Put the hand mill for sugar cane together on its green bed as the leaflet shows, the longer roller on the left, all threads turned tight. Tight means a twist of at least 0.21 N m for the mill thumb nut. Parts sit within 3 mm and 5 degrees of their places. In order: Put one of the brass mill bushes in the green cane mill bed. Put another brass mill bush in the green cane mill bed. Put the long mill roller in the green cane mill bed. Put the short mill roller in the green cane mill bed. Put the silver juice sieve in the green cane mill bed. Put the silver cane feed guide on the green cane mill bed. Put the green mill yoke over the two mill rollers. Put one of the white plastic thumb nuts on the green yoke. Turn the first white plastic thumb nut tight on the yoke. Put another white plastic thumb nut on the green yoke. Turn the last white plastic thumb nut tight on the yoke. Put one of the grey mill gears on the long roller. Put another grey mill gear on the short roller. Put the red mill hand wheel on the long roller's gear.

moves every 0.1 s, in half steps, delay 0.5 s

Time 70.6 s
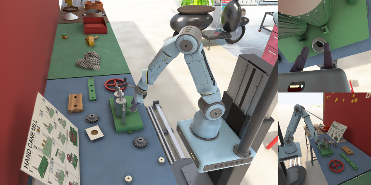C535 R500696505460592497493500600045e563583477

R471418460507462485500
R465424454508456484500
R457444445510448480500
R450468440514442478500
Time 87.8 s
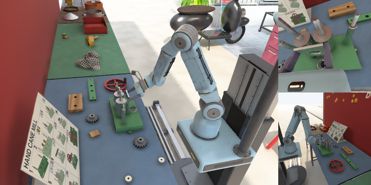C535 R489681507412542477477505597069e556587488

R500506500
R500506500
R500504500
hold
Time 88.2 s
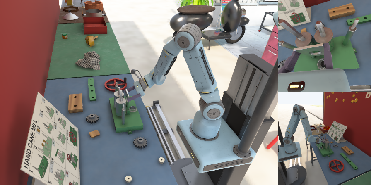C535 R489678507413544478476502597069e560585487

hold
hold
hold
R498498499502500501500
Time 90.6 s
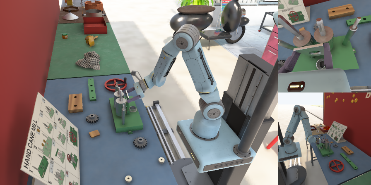C535 R489681506412543479476498597069e557586487

R498506499
R498508499
R500510500
R500512500498500499500
R499516502497500498500
R497518501496500495500
R497520501
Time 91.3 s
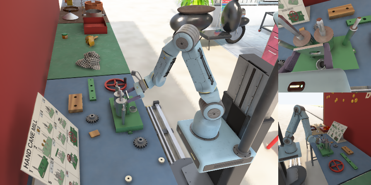C535 R489681506412543480476498597069e557586486

R497510501498500499500
hold
hold
hold
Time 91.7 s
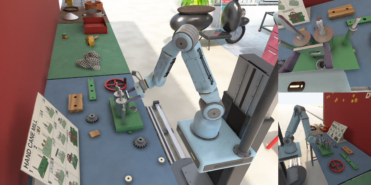C535 R489682507412543479477500597069e556587487

hold
R500506500
R500512500498500499500
R499518502
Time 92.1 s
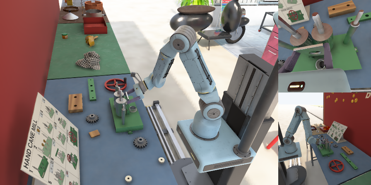C535 R489684507413544478477501597069e554588488

R499522502498500499500
R500520500498500499500
R500514500498500499500
R500508500
hold
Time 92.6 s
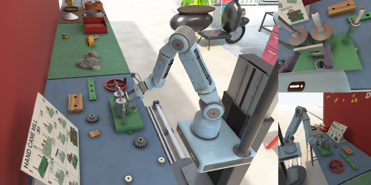C535 R489686507413544478477502597069e552589488

hold
R500506500501500498510
hold
hold
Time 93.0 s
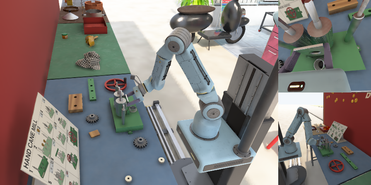C535 R489688507413543478477503597069e549591489

hold
R499498502
hold
hold
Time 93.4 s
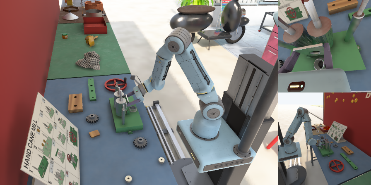C535 R489689507413544478477503597072e549592489

hold
R500490500
R500478500
R500460500
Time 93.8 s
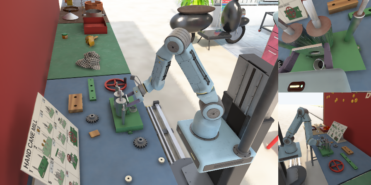C535 R489689507413544478477503597072e549591489

R500444500
R502428501
R502418501
R500424500
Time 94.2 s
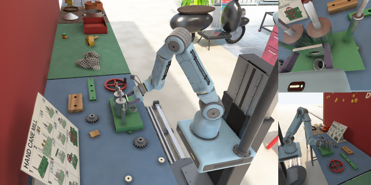C535 R489686507413544478477503597072e551590489

R500436500
R500454500
R500470500
hold
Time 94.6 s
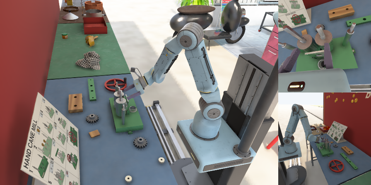C535 R489670507413544478477503597072e567582486

R500496500
hold
hold
B500498500
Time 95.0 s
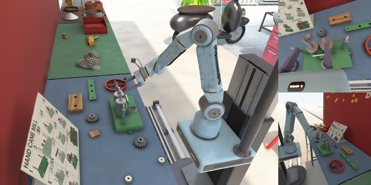C535 R489661507413544478477503597072e577578485

B500491500
B500478500
B500463500
B500451500
B499445501
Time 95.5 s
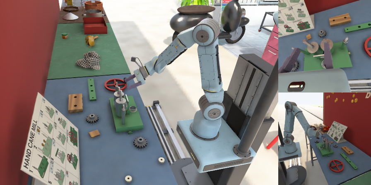C535 R489661507413544478477503597072e578578485

B499448501
B500455500
B500466500
B500482500
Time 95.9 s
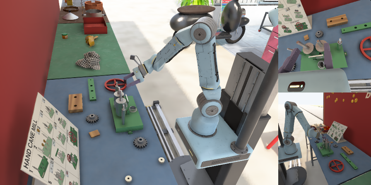C535 R486661521413544478477503597072e574578499

hold
hold
hold
hold
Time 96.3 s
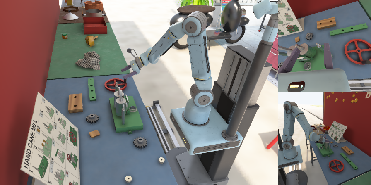C535 R481661541413544478476503597072e570578518

hold
R492506502501492494500
R479512503505482489486
R461520506509470482500
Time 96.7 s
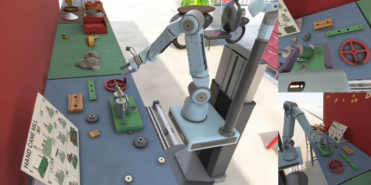C535 R481661541413544478476503597072e569578519

R451524507510460476500
R442534513516454470500
R438542516522448469500e397552513
R436548516525444468500e390564514
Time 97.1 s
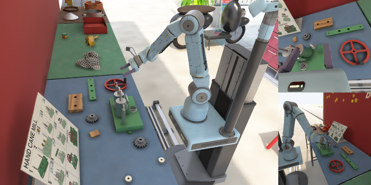C535 R479662542417548473470502595071e566579520

R433554520528442470500e392576517
R431560523533442474500
R431562523537442478500
R430562522539442482500
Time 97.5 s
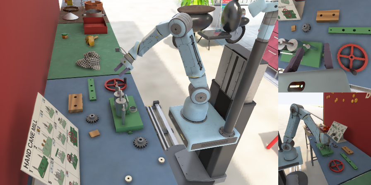C535 R468668544437564457445501583058e547587523

R430560525539442487500
R427560525539442491500
R424562528541442495500
R424562528542444500500
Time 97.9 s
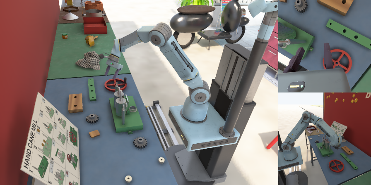C535 R452681549477587455412501547058e525605527

R434556522536452503500
R446546518527462505500
R465534511518476504500
R482520505510486504500
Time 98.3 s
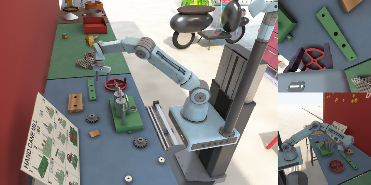C535 R439693554498596474401501511058e509628530

R492508502
hold
hold
hold
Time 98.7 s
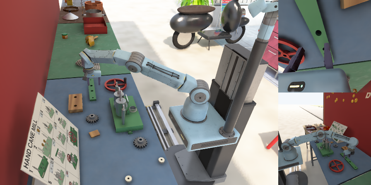C535 R426705559501600498403500478058e501646531

hold
hold
R499500497
hold
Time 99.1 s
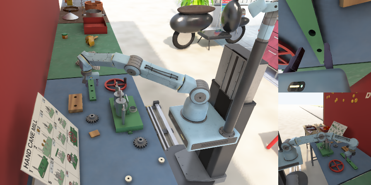C535 R425706559500600499403500475058e501647531

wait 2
R502508501502502501500
R503516502502504501492
R501522503
R501526503501502498500
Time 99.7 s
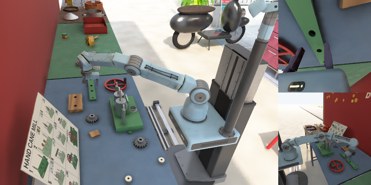C535 R424706559500600499403500475058e501647531

R501524503
R500516500500500500495
R503510499
R504504500
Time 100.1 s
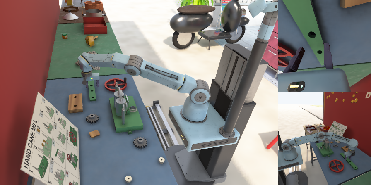C535 R425709559499600500403499477051e501647530

R504500500
hold
hold
R500500500500500500483
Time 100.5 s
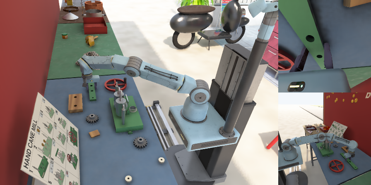C535 R425713559500600500403500477045e500648530

hold
hold
hold
hold
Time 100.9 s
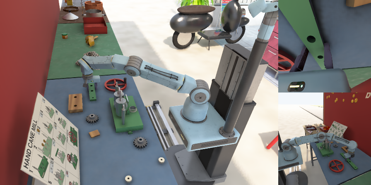C535 R426713559500600500403500477045e501647530

hold
hold
hold
R500492500
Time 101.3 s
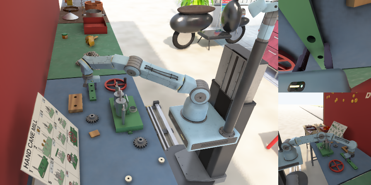C535 R426713559500600500403500477040e501647530

R501482498500498500500
R507462493500490500500
R516446486500478500500
R527428476501464498500
R532422468501454498500
R538418462501448498500
R542418460500442500500
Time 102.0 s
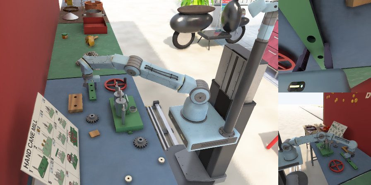C535 R426710559500600500403500474040e501644529

R543418458500440500500
R542420460503440499500
R543426458503440499500
R543436458501440498500
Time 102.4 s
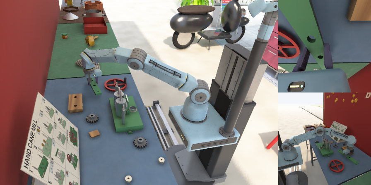C535 R432694552500600500417500444040e508627524

R542452460501440498500
R539464461500442500500
R540474459500442500500
R542478460501440498500
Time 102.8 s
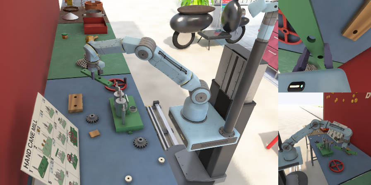C535 R440680545499600501445500416040e519610520

R543482458501440498500
R542482460500440500500
R542482460500440500500
R540482459500440500500
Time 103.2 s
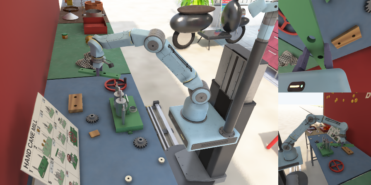C535 R449670536498600500488499401040e529600518

R541482457500440500500
R542482460500440500500
R542480460502440501500
R541480457500440500500
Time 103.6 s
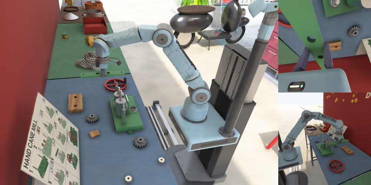C535 R459666526499600499539499408040e538593517

R541482457500442500500
R542484460500442500500
R542482460500440500500
R540484459500440500500
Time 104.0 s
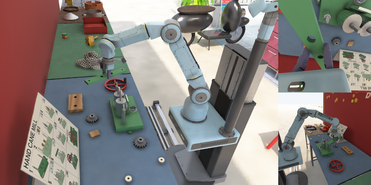C535 R467663518499600498572499431040e547587516

R539490461500442500500
R538494462500446500500
R531502470500456500500
R524508477500468500500
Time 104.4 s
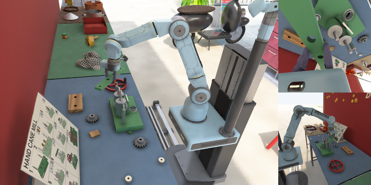C535 R476660509500600498595500469040e555583516

R513512487498480499500
R507510493497490501500
R501506498
hold
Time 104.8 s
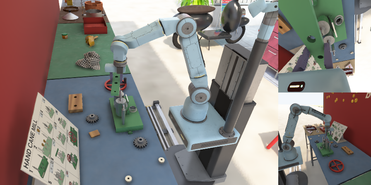C535 R485658500501600498599500512040e561581515

hold
hold
R502500501
R502502501
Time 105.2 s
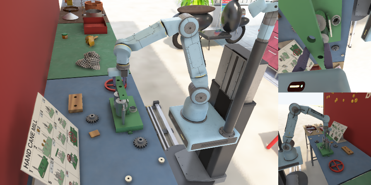C535 R487661498501600497597500525040e562580514

R503502499501502498500
R503504499
R502504501
R502504501
R500506500
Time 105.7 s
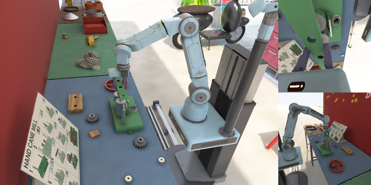C535 R488662498501600497597500525040e562580515

R500510500
R500516500
R500520500
R500522500
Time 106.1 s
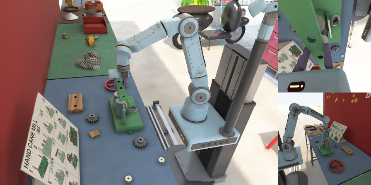C535 R488663498502600498597499524040e561581514

R500520500
R501516498
R501510498
R500504500
